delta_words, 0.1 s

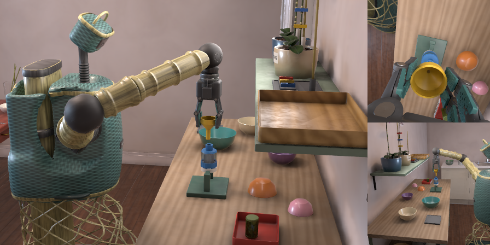R 88 503 1690, 0 100 0, 97 0 -24, 54. Camera 758, 0 29 96, 100 0 0

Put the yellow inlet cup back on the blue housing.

R right 3 down 5 near 2 tipaway 0 close 2
